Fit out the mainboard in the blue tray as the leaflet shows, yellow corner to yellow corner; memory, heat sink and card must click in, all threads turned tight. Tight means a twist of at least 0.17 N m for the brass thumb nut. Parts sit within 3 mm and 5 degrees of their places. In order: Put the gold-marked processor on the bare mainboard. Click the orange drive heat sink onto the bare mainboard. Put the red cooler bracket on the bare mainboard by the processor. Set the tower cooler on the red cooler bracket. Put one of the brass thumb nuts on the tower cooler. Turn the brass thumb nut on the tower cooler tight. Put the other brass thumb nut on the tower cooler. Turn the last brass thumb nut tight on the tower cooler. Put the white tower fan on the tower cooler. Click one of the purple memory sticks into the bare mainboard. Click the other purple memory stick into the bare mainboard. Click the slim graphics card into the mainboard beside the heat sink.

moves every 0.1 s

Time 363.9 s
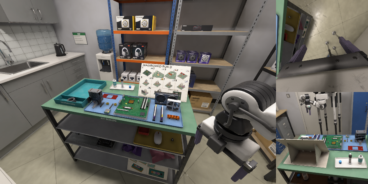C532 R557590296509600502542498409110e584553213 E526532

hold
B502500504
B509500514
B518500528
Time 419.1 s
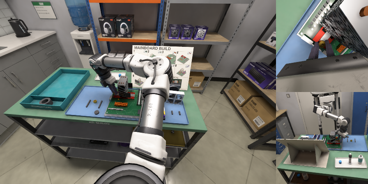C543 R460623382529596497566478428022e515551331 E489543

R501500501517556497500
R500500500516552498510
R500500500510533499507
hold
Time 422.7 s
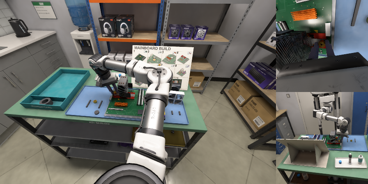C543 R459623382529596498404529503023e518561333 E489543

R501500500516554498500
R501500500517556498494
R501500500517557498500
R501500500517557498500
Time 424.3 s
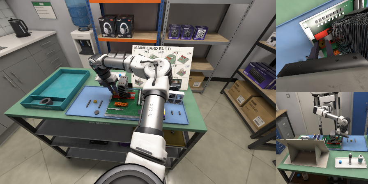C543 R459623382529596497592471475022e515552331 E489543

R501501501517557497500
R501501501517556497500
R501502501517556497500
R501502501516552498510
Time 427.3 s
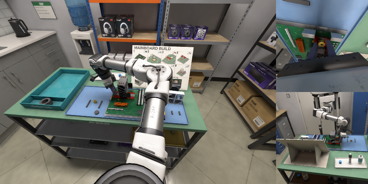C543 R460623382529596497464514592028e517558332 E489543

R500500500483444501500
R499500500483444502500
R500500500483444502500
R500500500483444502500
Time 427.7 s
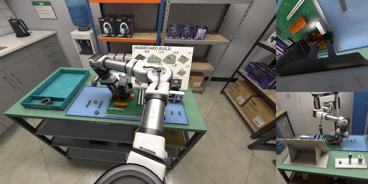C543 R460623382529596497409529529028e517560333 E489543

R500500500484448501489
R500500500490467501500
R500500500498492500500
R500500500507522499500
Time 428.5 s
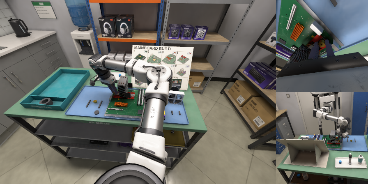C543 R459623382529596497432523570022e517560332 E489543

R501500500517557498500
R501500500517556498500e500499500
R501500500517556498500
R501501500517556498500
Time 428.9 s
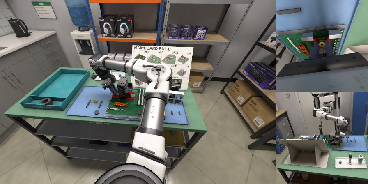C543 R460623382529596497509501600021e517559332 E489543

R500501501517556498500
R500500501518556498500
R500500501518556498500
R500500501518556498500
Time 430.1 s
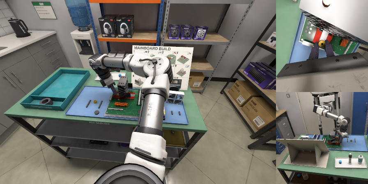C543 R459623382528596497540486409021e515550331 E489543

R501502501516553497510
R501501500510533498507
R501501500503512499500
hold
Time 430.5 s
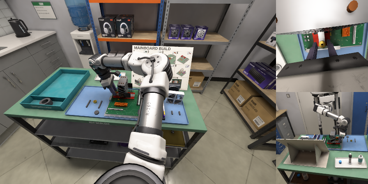C543 R460623382529596497500497400031e513548330 E489543

hold
hold
hold
hold
R500500500493477501500
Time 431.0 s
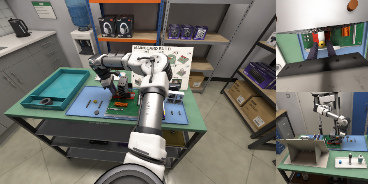C543 R460623382530595497505496400028e513548330 E489543

R500500500486453502500
R500500500483444502500
R500500500483444502500
R500500501483444502500
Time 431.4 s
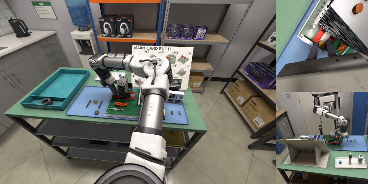C543 R460623382529596497569477431028e515551331 E489543

R500500500483444502500
R500500500484444502500
R500500500484444502500
R500500500483444501500
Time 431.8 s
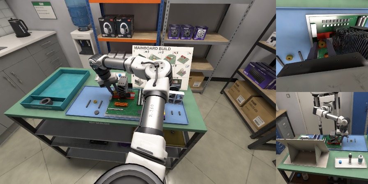C543 R460623382529596497595472511028e516554331 E489543

R500500500483444501500
R500500500483444502500
R501500500483444502500
R500500500483444502500
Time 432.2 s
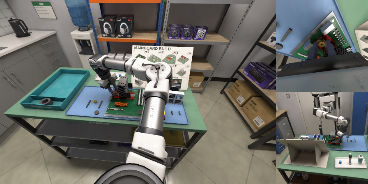C543 R460623382529596497554486583028e517557332 E489543

R500500500483444502500
R500500500483444501500
R500500500483444501500
R500500500483444502500
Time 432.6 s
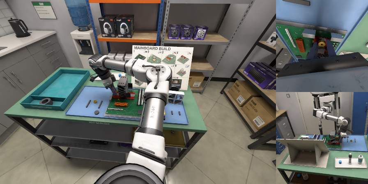C543 R460623382530595497464514592028e517559332 E489543

R500500500483444502500
R500500500483444502500
R500501500483444502500
R500501500483444501500
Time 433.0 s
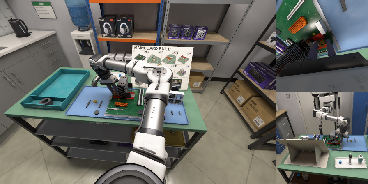C543 R460624382529596497409529529028e518560333 E489543

R500500500484447501489
R500499500490467501500
R500500500498493500500
R500500500507522499500
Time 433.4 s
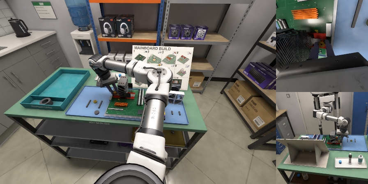C543 R459623382529596498405529490023e518561333 E489543

R501500501513544498500
R501500501516554498500
R502500501517557498494
R502500500518557498500
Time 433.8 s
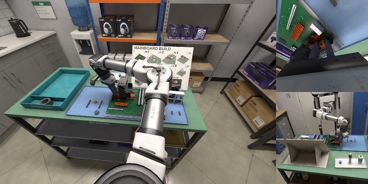C543 R459623382529596497432523569022e517560333 E489543

R501501500517557497500e500499499
R501501500517557498500
R501501500517557498500
R501501500517557498500
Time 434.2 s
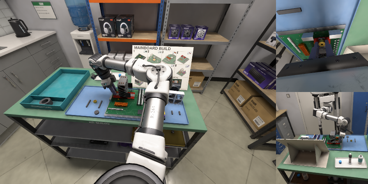C543 R460623382529596497508501600021e517558332 E489543

R501501501517557498500
R501500501518556498500
R500500501518556497500
R500501501518556497500
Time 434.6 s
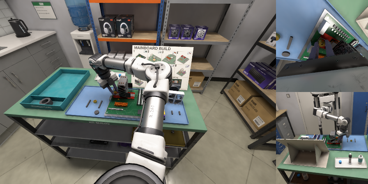C543 R459623382529596496579478558022e516556332 E489543

R501501501518556498500
R501501501518556498500
R501501501517556497500
R501501501517557497500
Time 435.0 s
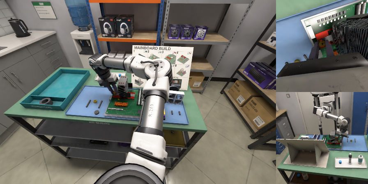C543 R459623382529596497595471485022e516553331 E489543

R501501501517557497500
R502501501517556497500
R502501501517556498500e499495499
R502501501517556498500
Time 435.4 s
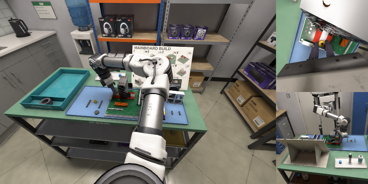C543 R459623382529596497549483414021e515550331 E489543

R501502501516552498510
R501502500510533498507
R501501500504512499500
hold
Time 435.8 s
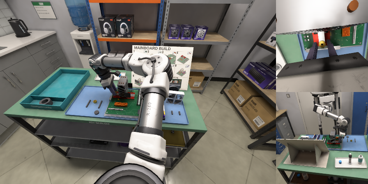C543 R460623382529596498501497400029e514548330 E489543

R500500500500500500500
hold
hold
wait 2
R500500500493477500500
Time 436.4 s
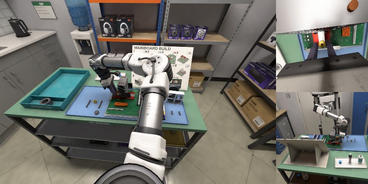C543 R460623382529596497501497400028e514548330 E489543

R500500500486453501500
R500500500483444502500
R500500500483444502500
R500500500483444502500
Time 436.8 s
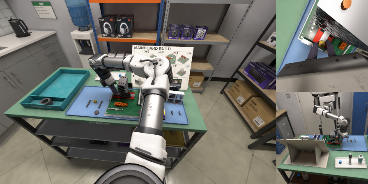C543 R460623382529596497569477431028e515552331 E489543

R501500501483444501500
R500500501483444501500
R500500500483444502500
R500500500483444502500
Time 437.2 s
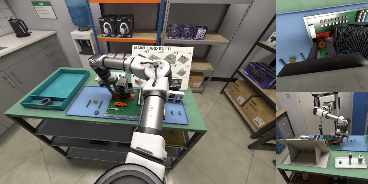C543 R460623382529596497595471511028e516554332 E489543

R500500500483444502500
R500500499483444502500
R501500500483444502500
R500500500483444502500
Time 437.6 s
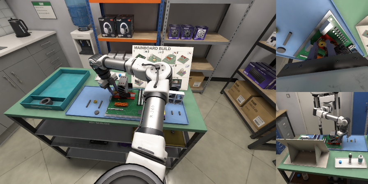C543 R460623382529596497554486583028e517557332 E489543

R500500500483444502500
R500500500483444502500
R500500500483444501500
R500500500484444501500
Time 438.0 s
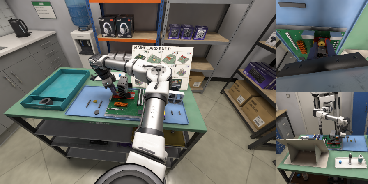C543 R460623382530595497474511596028e517559332 E489543

R500500500483444502500
R500500500483444502500
R500500500483444502500
R500500500483444501500
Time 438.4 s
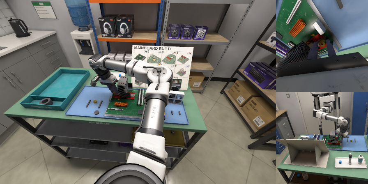C543 R460623382529596498412528540028e518561333 E489543

R500500500484448501489
R500500500490467501500
R500500500498492500500
R500500500506522499500
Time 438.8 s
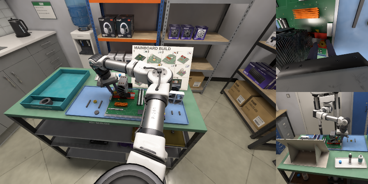C543 R460623382530596498405529489028e518561333 E489543

R500500500513544499500
R502500501516554498500
R502500501517557498500
R502500500518557498494
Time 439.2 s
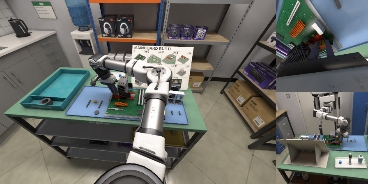C543 R459623382529596497425525561022e517560333 E489543

R501501500518557497500
R501501500517557497500
R501501500517557498500e500500500
R501501500517557499500
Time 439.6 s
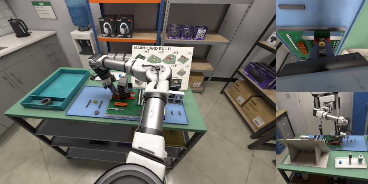C543 R459623382530595497487507599021e517558332 E489543

R501501501517556499500
R501500501518556498500
R501500501518556497500
R501501501518556497500
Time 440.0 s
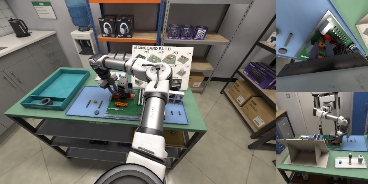C543 R459623382529596497565483574021e517557332 E489543

R501501501518557498500
R501501501518557498500
R501501501517556497500
R501501501517556497500
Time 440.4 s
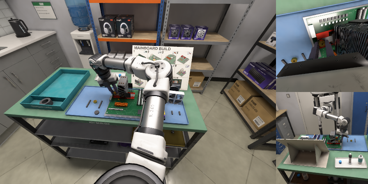C543 R459623382528596497595471485022e516554332 E489543

R502501501517556497500
R502501501517556498500
R502501501517556498500
R502501501517556498500
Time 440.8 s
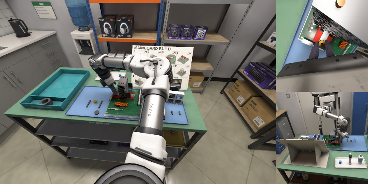C543 R459623382528596497558481421021e515551331 E489543

R501502500516553498510
R501502500510533498508
R501501501503512499500
hold
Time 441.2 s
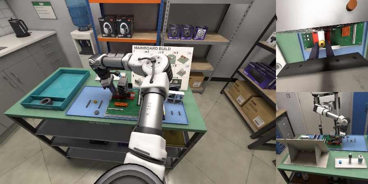C543 R459623382529596498501497400021e514549330 E489543

R501501500
hold
hold
hold
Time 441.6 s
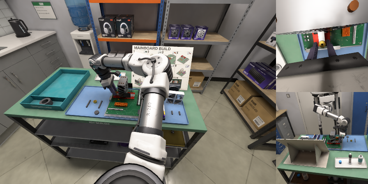C543 R460623382529596497501497400029e514549330 E489543

R500500500493476500500
R500500500486452501500
R500500500483443502500
R500500500483443502500
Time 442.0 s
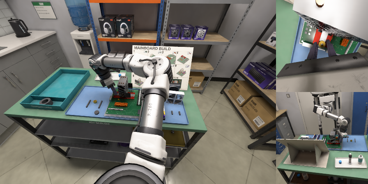C543 R460623382529596498544484412029e515551331 E489543

R500500500482443502500
R500500501482443501500
R500500500483442502500
R500500499483442502500
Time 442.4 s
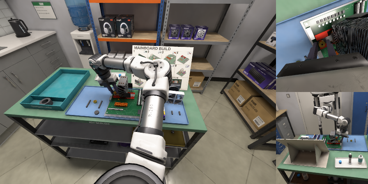C543 R460623382529596497595471493029e516554331 E489543

R501500500483443502500
R500500501483443502500
R500501500483442502500
R500500500483442501500
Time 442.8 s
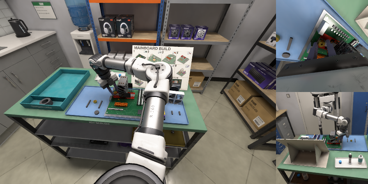C543 R460623382529596497566482573029e517557332 E489543

R500500500483443501500
R500500500482443502500
R501500500482442502500
R500500500483442502500
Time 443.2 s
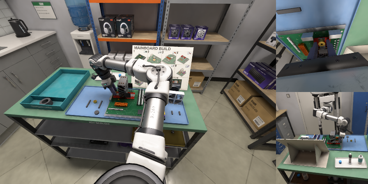C543 R460623382529596497486507599029e517559332 E489543

R499500500483443501500
R500500500483443501500
R500500500482442502500
R501500500482442502500
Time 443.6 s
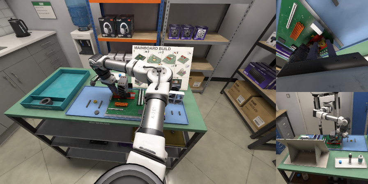C543 R460623382529596497418527550029e518560333 E489543

R500500500483443501500
R500500500483443501500
R499500500482442502500
R500500500483446502488
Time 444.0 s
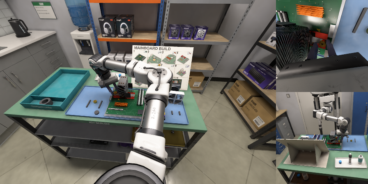C543 R460623382529596497411526463029e518562333 E489543

R500500500490467501500
R500500500498493500500
R500500500507522499500e498489498
R501500501514545498500
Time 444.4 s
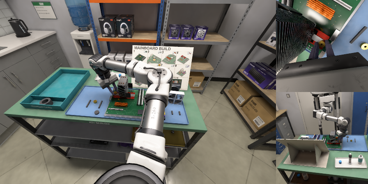C543 R459623382529596497417523449022e518561333 E489543

R501500501517556498500
R501500501518558498495
R501500501518558497500
R502501501518559497500
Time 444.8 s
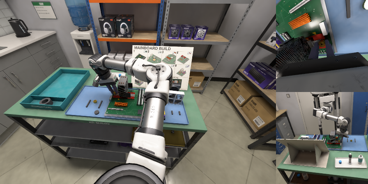C543 R459623382529596497407529521022e517558332 E489543

R502501501518559498500
R502501501518555498500
R502501501516534500500
R502502501514512501490
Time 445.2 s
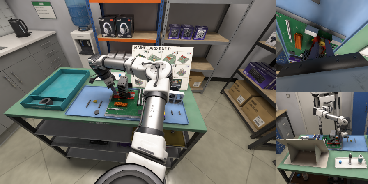C543 R459623382529596499453516587021e517555331 E489543

R502502501512503501500
R503502501509503500500
R503502501505509500500
R503501501502515500500
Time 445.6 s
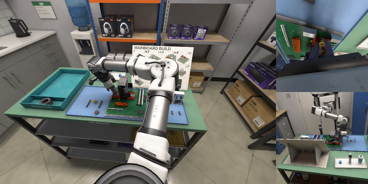C543 R460623382528595512457501590020e520552330 E489543

R502501501501519499500
R502501501501521499500
R503501500501524499500
R503501500501526499500
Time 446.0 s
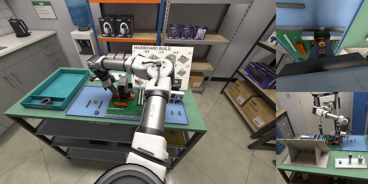C543 R460623382531595503488500599021e517553331 E489543

R502501500500526499500
R501501500500524500500
R500501500501515500500
R500501501501506500500
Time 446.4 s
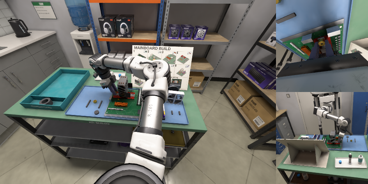C543 R460623382531595494518500598020e515554332 E489543

hold
hold
R500501500500506500500
R500501500500512500500
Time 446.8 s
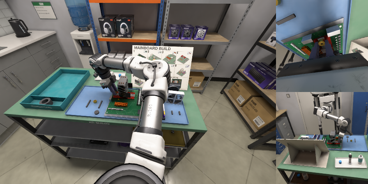C543 R460623382531595493522500597020e514555332 E489543

R500501500500513500500
R500501501500511500500
hold
hold
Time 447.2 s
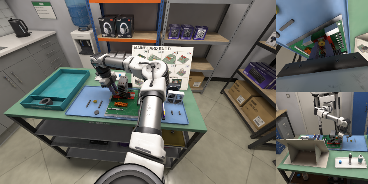C543 R460623382529595488536501593020e513555333 E489543

R500501501501501500510
R500501501501501500508
hold
hold
hold
